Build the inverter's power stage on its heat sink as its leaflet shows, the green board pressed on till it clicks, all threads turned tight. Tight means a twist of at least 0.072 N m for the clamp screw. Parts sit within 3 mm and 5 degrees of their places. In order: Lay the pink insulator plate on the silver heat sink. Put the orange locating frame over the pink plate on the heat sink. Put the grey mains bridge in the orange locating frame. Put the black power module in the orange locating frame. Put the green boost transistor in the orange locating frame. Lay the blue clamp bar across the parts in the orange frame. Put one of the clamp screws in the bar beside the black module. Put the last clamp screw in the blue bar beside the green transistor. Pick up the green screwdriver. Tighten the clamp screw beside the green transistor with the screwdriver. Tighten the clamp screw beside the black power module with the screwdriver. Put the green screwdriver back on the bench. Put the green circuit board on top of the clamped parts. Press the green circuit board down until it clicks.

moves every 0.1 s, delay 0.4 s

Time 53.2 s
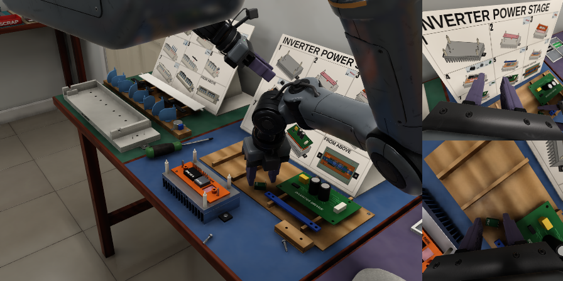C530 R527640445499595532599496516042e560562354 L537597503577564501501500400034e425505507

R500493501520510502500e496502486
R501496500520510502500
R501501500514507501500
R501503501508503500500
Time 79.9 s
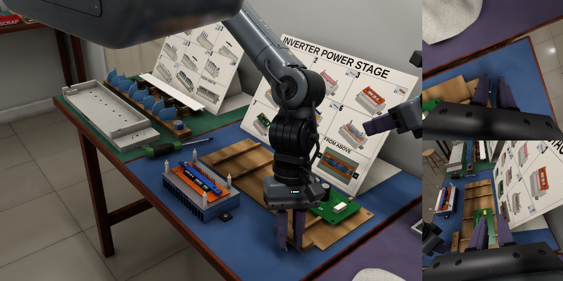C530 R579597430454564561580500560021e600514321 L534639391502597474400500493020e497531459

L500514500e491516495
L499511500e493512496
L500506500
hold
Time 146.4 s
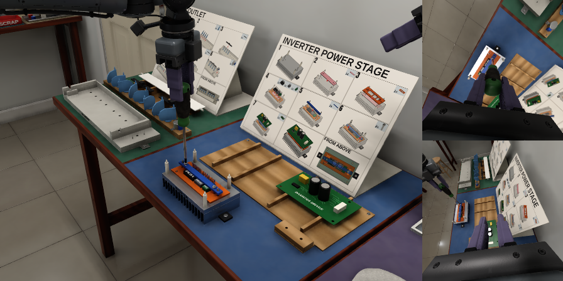C530 R579553430454564561580500560021e600470321 L482588449502600499550500586031e403522405

L500502500500555500500
L500502500500555500500
L500502500501555500500
L500502500500555500500e508503505
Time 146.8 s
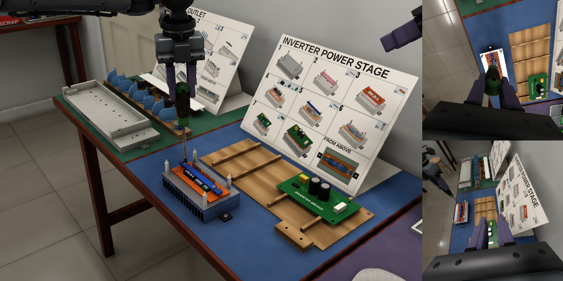C530 R579553430454564561580500560021e600470321 L482588449501600498600499509031e409523403

L501502500500554500500
L500502500500555500500
L500502500500555500500e505503506
L500502500500551499500
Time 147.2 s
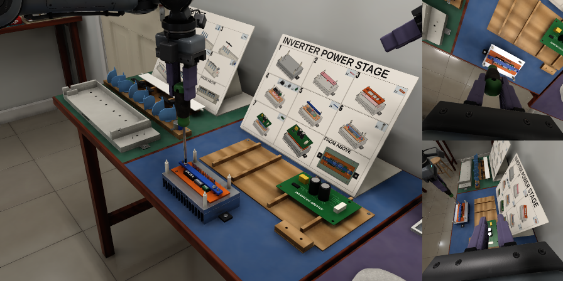C530 R579553430454564561580500560021e600470321 L482588449500600498573499432031e415525403

L500498500500532499500
L500494500500507500500e511500490
L500495500500477500500e504499491
L500498500500453500500
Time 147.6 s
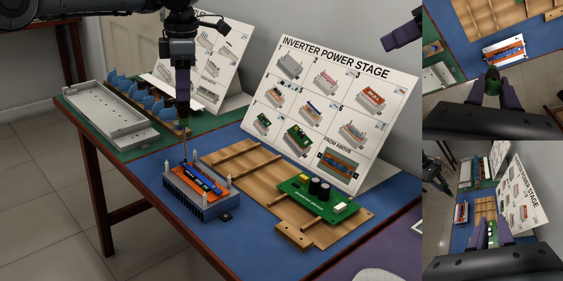C530 R579553430454564561580500560021e600470321 L483588449498600499499499400031e419526403

L499499501500444501500
L499500501500442500500
L500500500501442500500
L499500500500442500500
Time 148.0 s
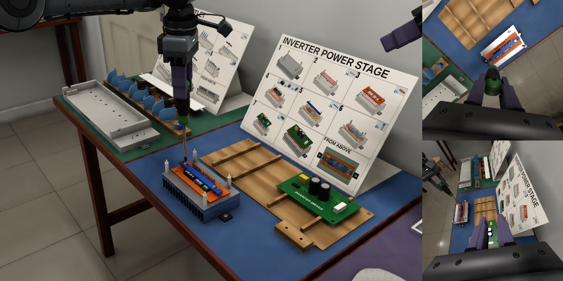C530 R579553429454564561580500560021e600470321 L482587449499600499487499401031e422526400

L500500500500442500500
L500500500500442500500
L499499500500443500500
L499500499500443500500
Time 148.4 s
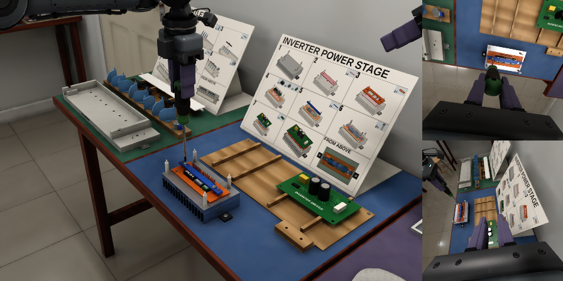C530 R579553430454564561580500560021e600470321 L482587449499600498568499426031e415525401

L500500500500442500500
L500500500500442500500
L500500499500442500500
L500500500500442501500
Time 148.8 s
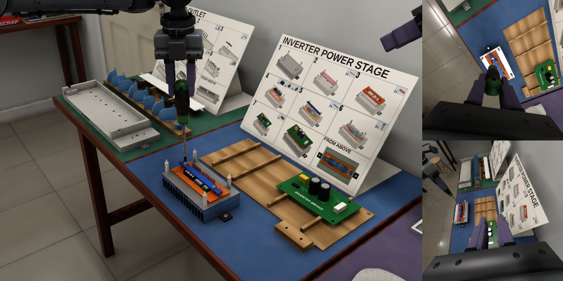C530 R579553430454564561580500560021e600470321 L482587449501600498600499506031e409523401

L500500500500442501500
L500500500500442500500
L500499499500442500500
L501499499500442500500
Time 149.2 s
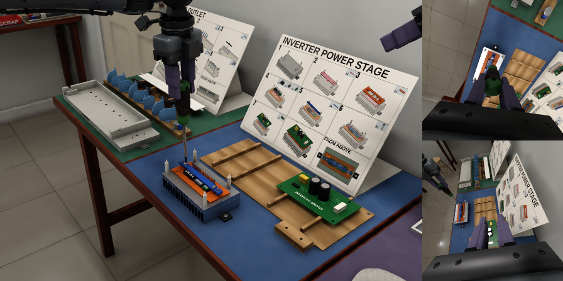C530 R579553429454564561580500560021e600470321 L482587449502600500558499581031e403522405

L501500500500442500500
L500500500500443500500
L501500500500442500500
L501501501500446500500
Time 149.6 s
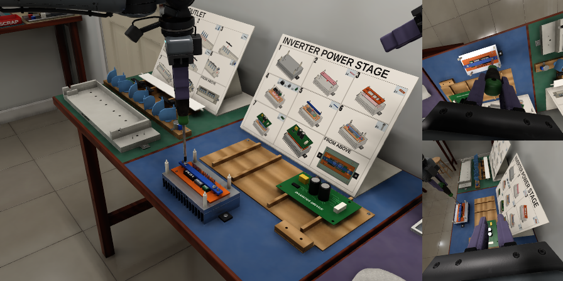C530 R579553430454564561580500560021e600470321 L482587449501600501484499599031e400522410

L501502500500467500500
L500503499
L499502500500499500500
hold
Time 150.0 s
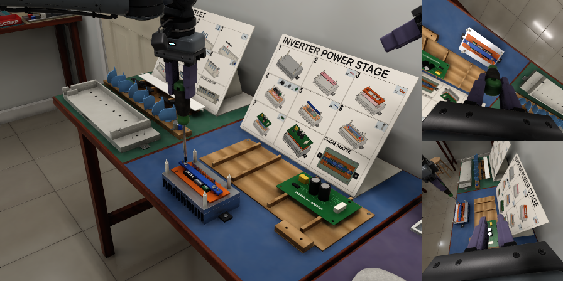C530 R579553430454564561580500560021e600470321 L482587449500600502409499540031e400523416

hold
L500500501500500500500
hold
L500500500500504500500
